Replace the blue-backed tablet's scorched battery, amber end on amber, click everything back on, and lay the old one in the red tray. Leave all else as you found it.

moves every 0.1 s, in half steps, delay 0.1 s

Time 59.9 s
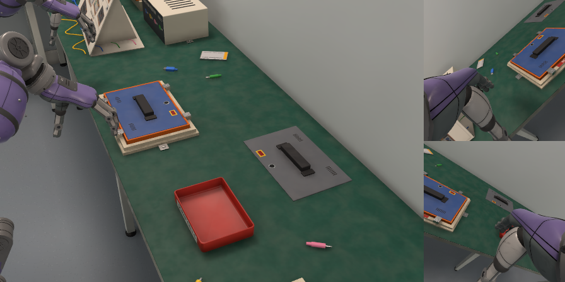C537 R431650456500600500598500522096t515488623i521606624m504606625r487607622e395631382 L393657579500600500403500478096t515512623i521394624m504394625r488393622e313652599

hold
B504502497
B514508490
B528516480
B540523472
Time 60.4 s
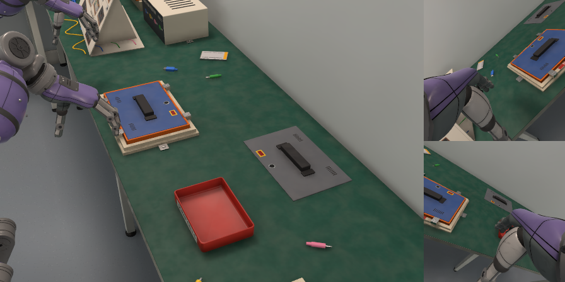C537 R433649456500600501598500520096t515488623i521606624m504606625r487607622e396631382 L397656579500600500402501480096t515512623i521394624m504394625r488393622e316652600

B548527467
B551528465
B547526468
B538522473
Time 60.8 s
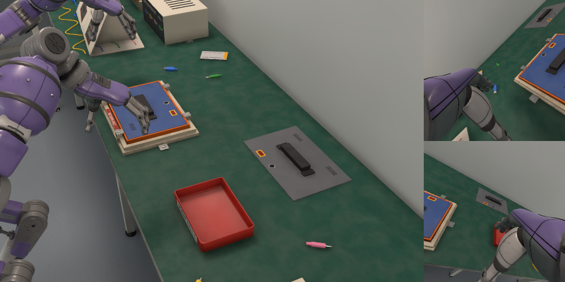C537 R450650459500600500599500511096t515488623i521606624m504606625r487607622e404631388 L426657585500600500401500489096t515512623i521394624m504394625r488393622e345652612

B526515481
B513507490
hold
hold
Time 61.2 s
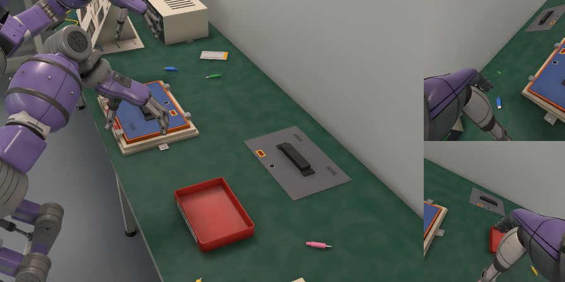C537 R458650459499600500600501506096t515488623i521606624m504606625r487607622e409631391 L440657587500600500400500494096t515512623i521394624m504394625r488393622e364652619

hold
hold
hold
hold
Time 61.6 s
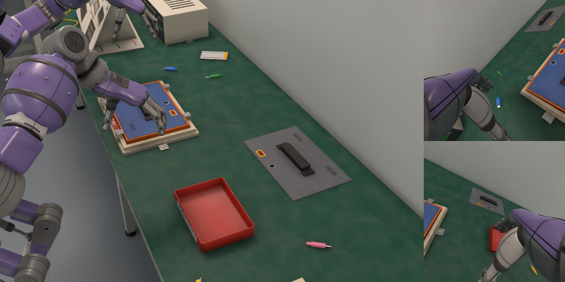C537 R457650459500600500600500506096t515488623i521606624m504606625r487607622e409631391 L439657586500600500400500494096t515512623i521394624m504394625r488393622e363652618

hold
Li499500500m500504500
Li498500500m500524497r500516501
Li496500500m501551480r500544493
Li495500500m502556456r502563465
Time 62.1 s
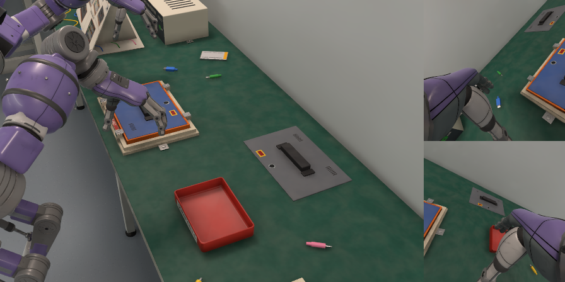C537 R457650459500600500600500506096t515488623i521606624m504606625r487607622e409631391 L439657586500600500400500494096t515512623i520394624m504408624r488402622e363652618

Lm502536456r503550448
Lm501514472r502522456
Lm501503491r501504479
Lm500501495r500501493
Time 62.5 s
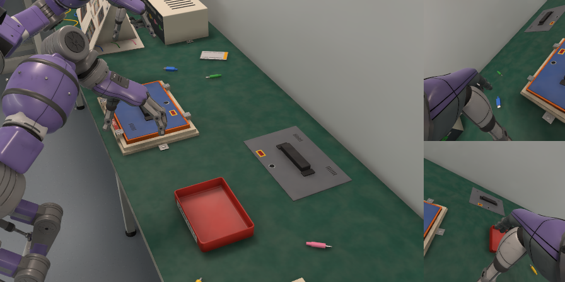C537 R457650459500600500600500506096t515488623i521606624m504606625r487607622e409631391 L439657586500600500400500494071t515512623i515396624m506456579r490460572e363652618

R500500498 Lt500499500i500502500r500500495
R499500480 L512504507498492498500t500493501i500507501r500500496
R498500454 L527508515496482496500t500488502i500512501
R499500428 L541512522494474494500t500486500m500500499
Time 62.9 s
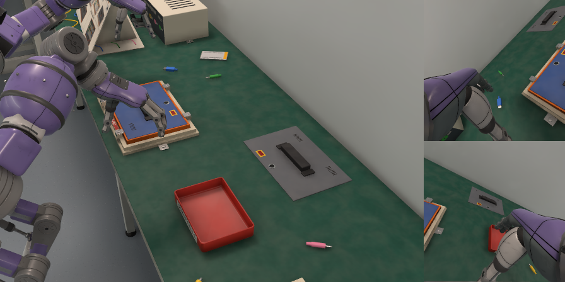C537 R457650456500600500600500506096t515488623i521606624m504606625r487607622e408631390 L441657587501600499401501490063t515508624i515404627m506456575r490460567e364652618

R498498412 L547516526492468492500t500487495
R498498404 L551518530492466490500t500490493i500505492
R498498402 L553516532492464490500t500489500i500510500m500500499r500500499
R498500410 L553516530492464490500t500503503i500500499m500501500r500499500
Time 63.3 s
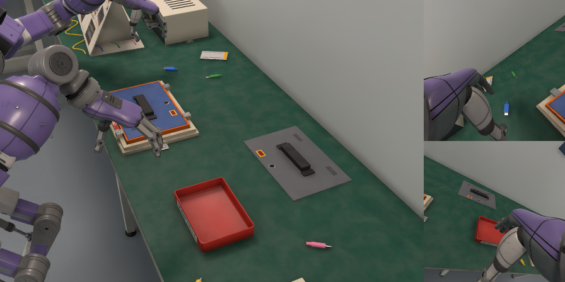C537 R457649437500600500600500506096t515488623i521606624m504606625r487607622e396634380 L451660593507600494406505467042t515492619i515413623m506456574r490460566e368656617

R499500422 L553518528492464490500t500502499i500500496r500499500
R500500452 L553518530494464490500t501490497i501509500m500500499r500500499
R499500482 L553516530494466492500t499502499i499497500m500499500r500501500
L553518530492464492500t499501496i499498497
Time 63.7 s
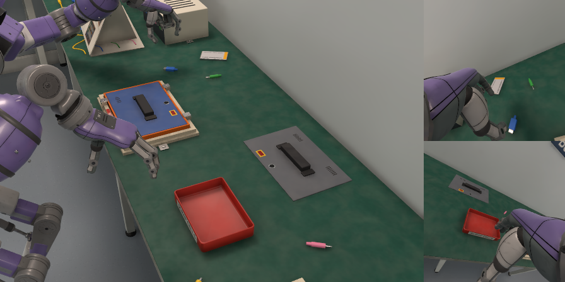C537 R457649424500600501600500506096t515488623i521606624m504606625r487607622e386636374 L462664599515598491418508443035t516488620i516419622m506457574r490459566e375660613

L553516530492464490500t501489498i501512496m500500499r500500499
L551516528492464490500t500502498i500498498m500500501r500499500
L553516530492464490500t500496499i500503500m500501500
L553518528494466490500t501490496i501509498m500500498r500500498
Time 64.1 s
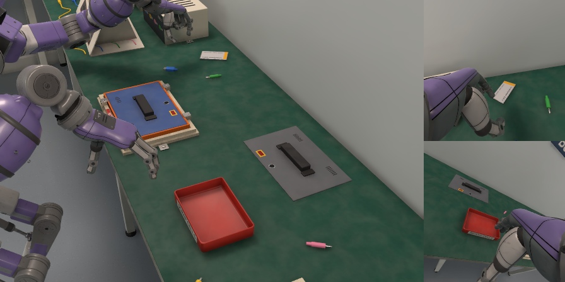C537 R456649424500600500600500506096t515488623i521606624m504606625r487607622e386636374 L474667605524596489436507423032t516486620i515420621m506456574r490460565e384663609

L551518528494466490500t500503499i500497500m500500501r500500501
L551518528492464490500t500497500i500503499m500500499r500500499
L551516528492464492500t501494499i501506498m500500497r500500497
L553518528492464492500t497507500i499494498m500500501r500500501
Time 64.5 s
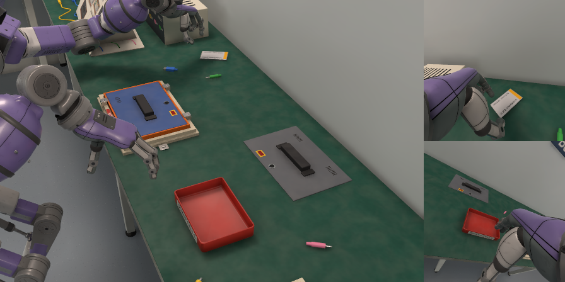C537 R456649424500600500600500506096t515488623i521606624m504606625r487607622e386636374 L485671612533594490458505409030t515484618i515422620m506456573r490459565e393665603

L553518528494466490500t497510499i499490499m500500502
L549524526494466490500
L545532524494468492500r500500501
L531544515496480494500
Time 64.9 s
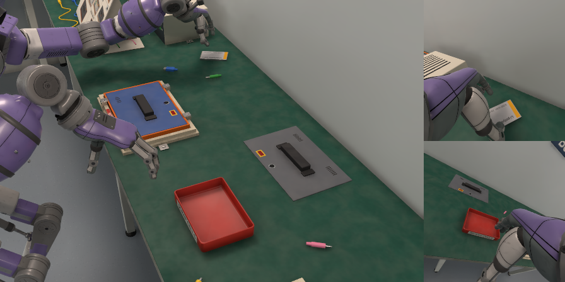C537 R456649424500600500600500506096t515488623i521606624m504606625r487607622e386636374 L496676618540591494482501402040t513491618i515415618m506456574r490460566e402664594

L512554507e498516496
L502542504500498498500
L500518502t502500500
hold
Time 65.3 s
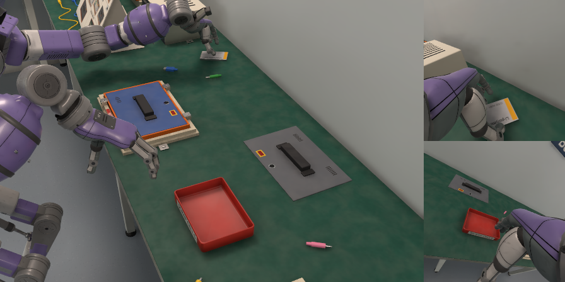C537 R456649424500600500600500506096t515488623i521606624m504606625r487607622e386636374 L499684619542591495488500401041t513492617i515414618m506456574r490460566e404666592

Lt502500500
hold
hold
L498514502
L498526504
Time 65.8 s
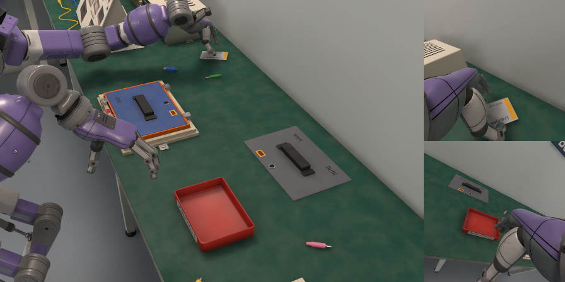C537 R456649424500600500600500506096t515488623i521606624m504606625r487607622e386636374 L499685619542590495488500401041t515492618i515414618m506456574r490460566e404666592

L498530504
L498526504
L498514502
hold
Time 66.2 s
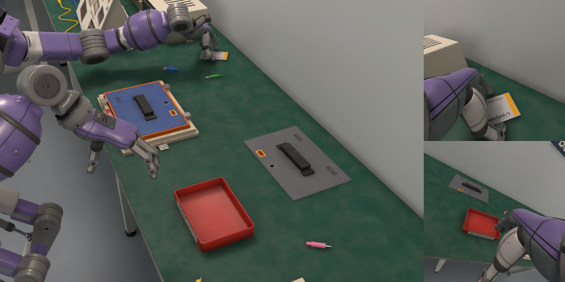C537 R457649424500600500600500506096t515488623i521606624m504606625r487607622e386636374 L499690620542591495488500401041t515492618i515414618m506456574r490460566e403669592

hold
L500506500t500498496i500503496
L500510500t500495492i500505492
L500508500
L502504500t501495493i501504493
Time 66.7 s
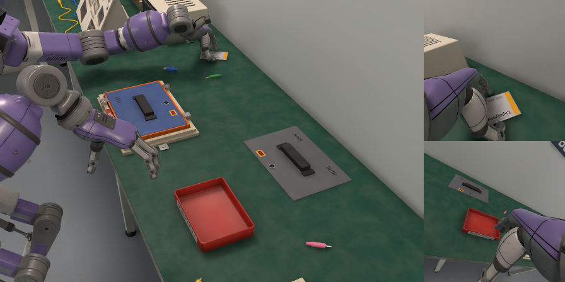C537 R456649424500600500600500506096t515488623i521606624m504606625r487607622e386636374 L499691620542590495488500401037t515490614i515418614m506456574r490460566e402669592

Lt500501502i501505496
hold
Lt500500501i500500501
Lt500492496i500503500m500500499r500500499
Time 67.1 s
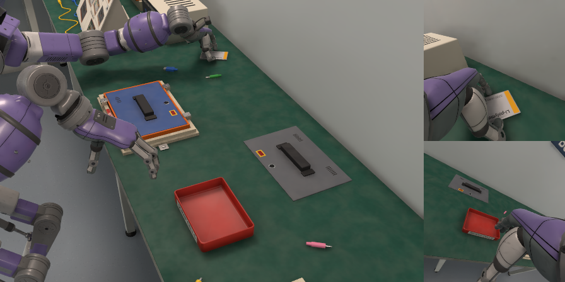C537 R456649424500600500600500506096t515488623i521606624m504606625r487607622e386636374 L499692620542590495488500401034t515488611i516422608m506456574r490460566e403669592

Lt501487494i501506499m500500497r500500497
Lt501487495i502510497
L500498500t501489497m500500497r500500497
L500494500i501511497m500500497r500500497
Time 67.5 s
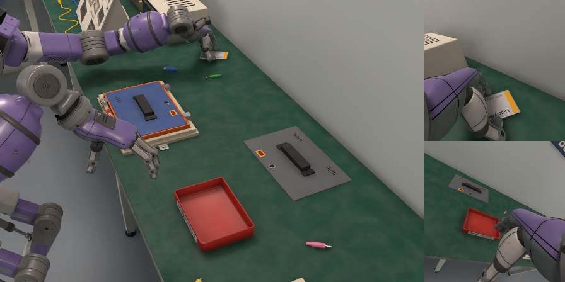C537 R456649424500600500600500506096t515488623i521606624m504606625r487607622e386636374 L499692620542590495488500401031t516485609i516421609m506456572r490459564e403669592

L500490500m500500497
L500486500m500500497r500500497
L500482500
L500472500m500500497r500499497
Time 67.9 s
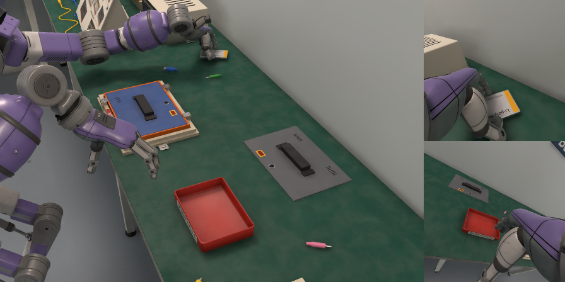C537 R457649424500600500600500506096t515488623i521606624m504606625r487607622e386636374 L499690620542591495488500401031t516485608i516421609m506456569r490459561e403669592

L500464500
L498474500
Lt500489498m500500497r500499498
hold
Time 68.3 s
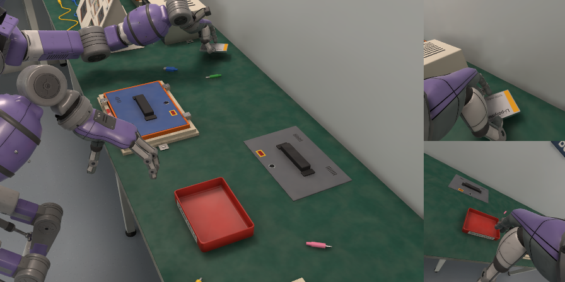C537 R456649424500600500600500506096t515488623i521606624m504606625r487607622e386636374 L499684620542590495488500401031t516485608i516421609m506456566r490459558e404666592

hold
Lm500499499r500499499
L500496500
L500472496
L499450484
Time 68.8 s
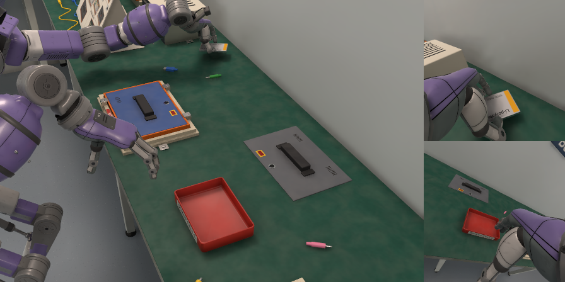C537 R457649424500600500600500506096t515488623i521606624m504606625r487607622e386636374 L499684620542591495488500401032t516485609i516421609m506455563r490457556e404666592

L498458448500502500500
L496480414500504502500e507506488
L495494394500504502500e507516482
L493498392500504500500e511518476
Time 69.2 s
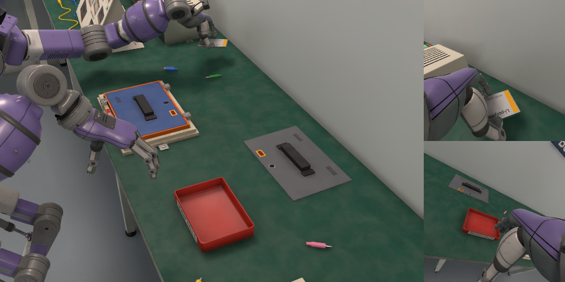C537 R456649424500600500600500506096t515488623i521606624m504606625r487607622e386636374 L498677610542591495487500401032t516485609i516421609m506455563r490457556e406665590

L493502388500506500500e515520469
L495502388500506500500e519516465
L495500390500506502500
L493498392
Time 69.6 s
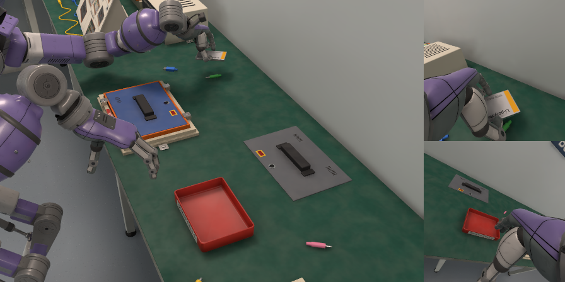C537 R456649424500600500600500506096t515488623i521606624m504606625r487607622e386636374 L497677587542590494484501401032t516485609i516421609m506455563r490457556e409669584

L493500392500504500500
L493500390500506500500
L495500394500506500500e524502451
L495500392500506500500e524498447
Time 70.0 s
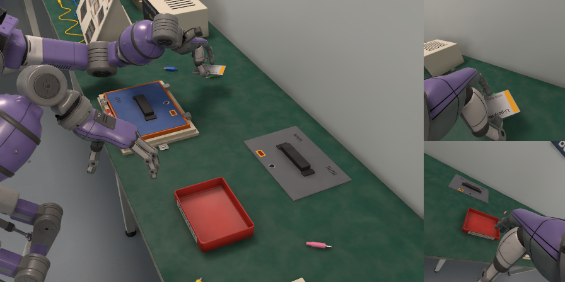C537 R457649424500600500600500506096t515488623i521606624m504606625r487607622e386636374 L496677564542591493480501402032t516485609i516421609m506455563r490457556e414672574

L495498390e526474459
L493498390500504500500e527444479
L493500396500504502500e527434481
L493502396498506502500e526442465
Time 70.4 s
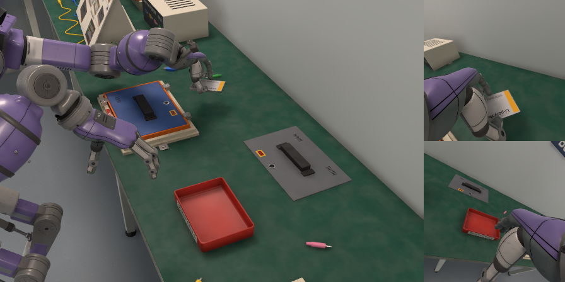C537 R457649424500600500600500506096t515488623i521606624m504606625r487607622e386636374 L495676541542590492477502403032t516485609i516421609m506455563r490457556e419666566

L493500392498506502500e524454449
L493498392500506500500t499490498e521454441
L493498390500506500500e519450433
L493498392500506500500e515446429
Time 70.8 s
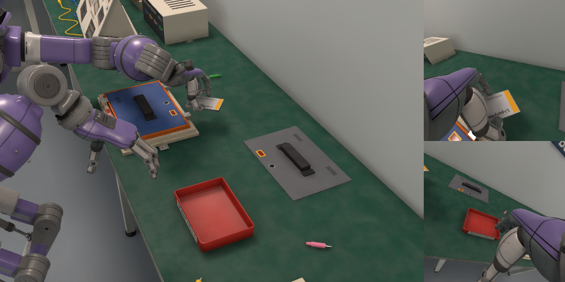C537 R457650424500600500600500506096t515488623i521606624m504606625r487607622e386636374 L494677518541591490473502404032t516485609i516421609m506455563r490457556e425655556

L493500394e509446424
L493500394500504500500e502448418
L493504392500506500500e496450410
L494514400500506500500e490468410
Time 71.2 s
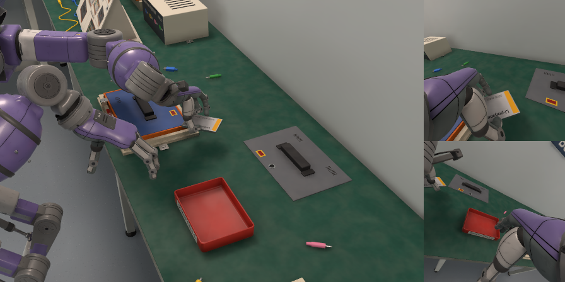C537 R457649424500600500600500506096t515488623i521606624m504606625r487607622e386636374 L493677495541591490470502404032t515485609i516421609m506455563r490457556e427644539

L495542430e489504434
L498566462498502500500
L499568486
L500550496
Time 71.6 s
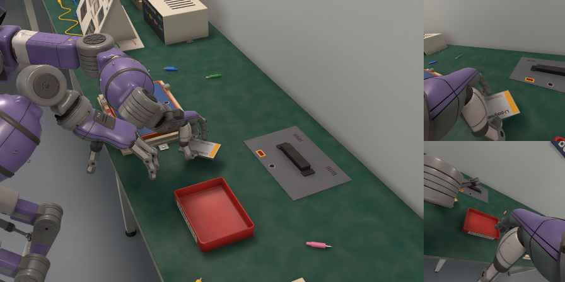C537 R456649424500600500600500506096t515488623i521606624m504606625r487607622e386636374 L492685480540591488468502405032t515485609i516421609m506455563r490457556e425643525

L500526500
L500508502
hold
hold
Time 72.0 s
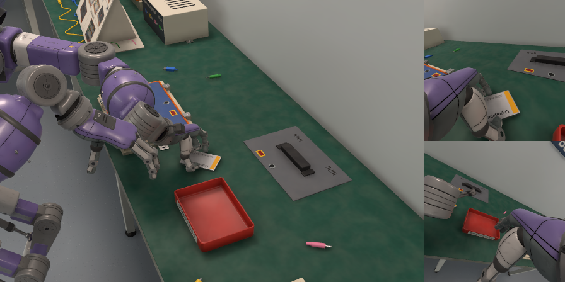C537 R457649424500600500600500506096t515488623i521606624m504606625r487607622e386636374 L492692479541591488468502405032t515485609i516421609m506455563r490457556e425647524

Lt501492498i502508497
L500498500t500497499i500503499
L500496500t500501501i500500501
L500492500t499502503i499498503
L500474500i499497504
L500454500t500505507i500494508m500501503r500501503
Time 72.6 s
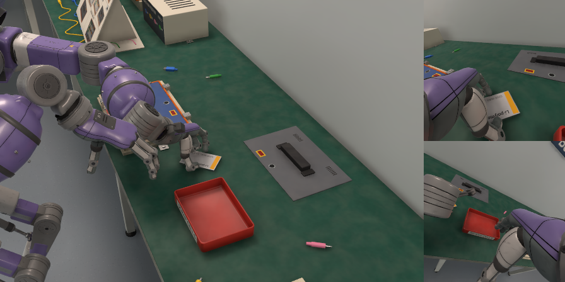C537 R457649424500600500600500506096t515488623i521606624m504606625r487607622e386636374 L492691479540591488468502405033t515486610i515421610m506455563r490457556e425647524

L500438500m500501507r500501505
L500438500i500497505m500502508r500501506e500460498
L500460498t501502502m500501507r500501505
L500484498m500500505r500501505
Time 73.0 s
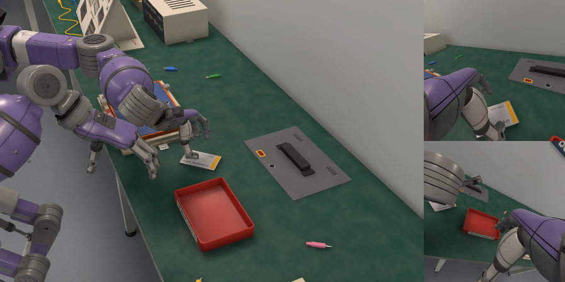C537 R456649424500600500600500506096t515488623i521606624m504606625r487607622e386636374 L492680479540591488468502405040t515491616i515415618m506457569r490458560e425641524

L500500500r500501504
Lr500501503
hold
Lt500502502i501497503m500500505r500501501
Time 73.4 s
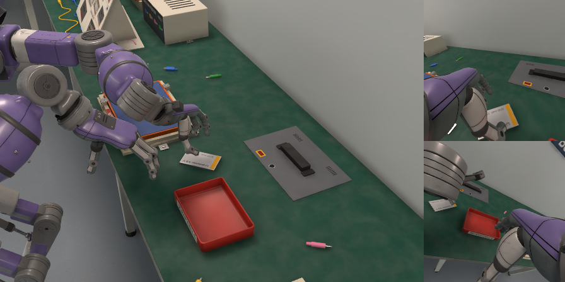C537 R457649424500600500600500506096t515488623i521606624m504606625r487607622e386636374 L492678479540591488468502405041t516492617i515414618m506457574r490460566e425639524

Lt500508505i502490506m499498521r500502514
Lt500514506i504485506m498478542r499492538
Lt500516504i505488503m498445545r497456554
Lt500512501i504490500m499446530r498438542
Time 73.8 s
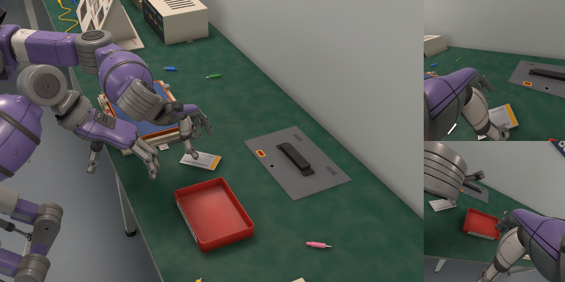C537 R456649424500600500600500506096t515488623i521606624m504606625r487607622e386636374 L492678479540591488468502405063t516502623i518401625m505448606r489460592e425639524

Lt500507500m500457510r499446519
Lm500481500r500471501
Lr500486498
Lm500497500
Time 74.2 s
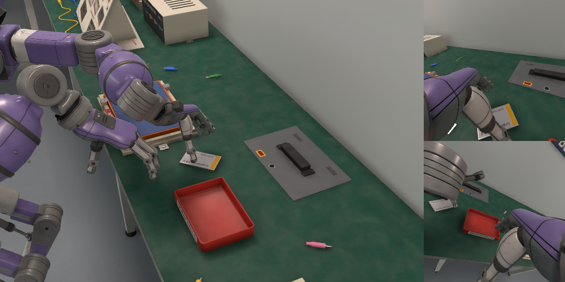C537 R456649424500600500600500506096t515488623i521606624m504606625r487607622e386636374 L492678479540591488468502405096t515512623i521394624m504396625r488399623e425639524

Rm500499500
Ri498500500m500488501r500494501
Ri496500500m500457488r500467498
Ri495500500m502442464r502438474
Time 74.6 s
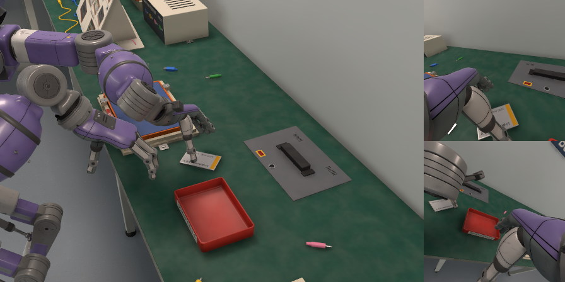C537 R456649424500600500600500506096t515488623i520606624m504600626r487603622e386636374 L492678479540591488468502405096t515512623i521394624m504394625r488393622e425639524

Ri496500500m502454454r502443453
Rm502478464r504468449
Rr502492471
Rm500498493
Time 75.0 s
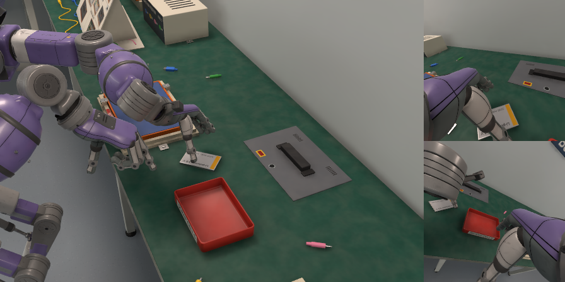C537 R456649424500600500600500506072t515488623i516605624m506544580r490540574e386636374 L492678479540591488468502405096t515512623i521394624m504394625r488393622e425639524

Rm500500495r500500495
Rt500505501i500490501 L496490504502502502500t500491501i500505501m500505500r500505500
Rt500510501i500485501 L491472512502506502500t500485501i500510501m500510500r500511500e505472520
R507502514500498500500t500511501i500484497 L477466529504512506500t499485501i500512501m500512500r500511500e506460552
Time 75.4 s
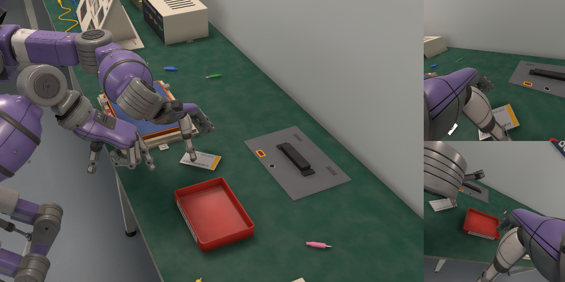C537 R457649424500600500600500506066t515490624i515600625m506544574r490540567e386636374 L491677480540591488467502406096t516508624i520397625m504396625r488396622e425639525

R518506539500490500500t500511500i500487489 L460478552508522510500t499487500i501512500m500512500r500511500e510470586
R531510567500482500500t500511495i501487483e547494524 L449494568511530514500t499487500i501512500m500512500r500511500e505470610
R540514586498476500500t500512487i501489486 L445500574511534516500t500487500i500512500m500512500r500511500e495458612
R542514596500472500500t501512483i501490492 L443500575513534515500t500487500i500512500m500512500r500511500e486452603
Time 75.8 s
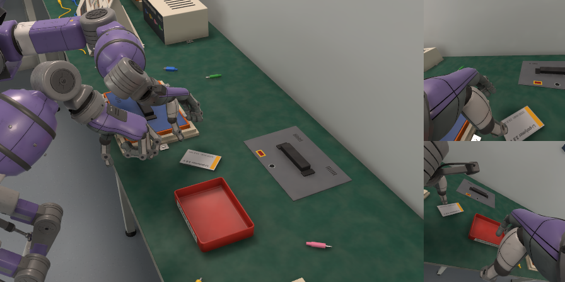C537 R461651434500600500599500515041t515506622i516579612m506544574r490540566e391636377 L482673491531594487450505413063t515490624i521413625m504412625r488411622e426632541

R544516598500470500500t501509486i500497498 L443500573513532515500t500495500i500512500m500512500r500512500e478470597
R544516596500472498500t501511493i500495500 L443500573513532515500t500498500i500505500m500507500r500511500e476484595
R538514586500476498500t499503500i500497500 L445500572513532515500t500498500i500505500m500505500r500505500e472488589
R527510565500482500500t500512498i502486496m500500498r500500498 L443500573513534515500m500503500r500504500e466490588
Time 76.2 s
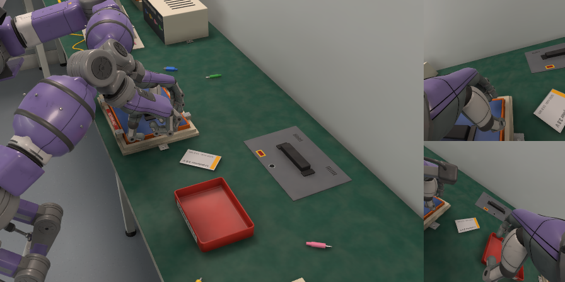C537 R470654454500600500594500535024t517519607i517572607m506544574r490540566e406635387 L470673506519598490431506428043t515482624i521425625m504424625r488424622e422625563

R513504531t500502499i500499500m501500500r500499500 L441498573513534515500t500501500i500501500m500501500e460494588
R504502508t501503499r500499500 L443500571511532516500t501496499i500503499m500503499e456498582
R500500498502500498500t500498500i499503502m500500501r500500501 L443500569511532516500t500499500i500501500m500501500e449496580
Rt501500500i499502501 L454502558511526514500t501495500i500503500m500502500
